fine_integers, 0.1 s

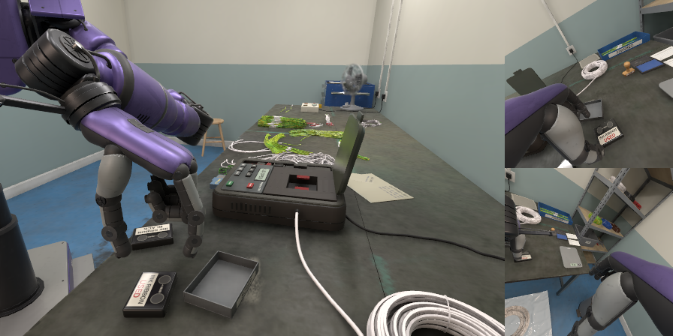R 663 29 308, 0 0 -100, 100 0 0, 168, tips 26 -18 216, 37 182 218, 7 183 219, -22 184 213, -49 181 180. L 785 411 83, 13 -8 -99, -53 -85 0, 58, tips 27 -24 218, 26 -139 220, 11 -76 130, -17 -71 115, -38 -68 105. Camera 1218 329 379, -79 51 -35, 54 84 1
66254,2897,30756,22210,22209,-3,16800,2616,-1850,21619,3688,18233,21832,693,18309,21930,-2193,18379,21282,-4908,18072,18004,78490,41097,8341,29693,-8575,2296,5791,2653,-2365,21782,2620,-13941,21963,1066,-7612,12975,-1691,-7082,11541,-3759,-6845,10470

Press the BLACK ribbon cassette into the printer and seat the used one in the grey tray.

66255,2912,30754,22207,22207,6,16800,2613,-1849,21619,3689,18233,21832,691,18310,21930,-2195,18379,21282,-4909,18071,18004,78546,40891,7428,29694,-8573,2292,5235,2653,-2965,21782,2620,-13441,21963,1138,-7608,12971,-1697,-7087,11544,-3732,-6848,10480
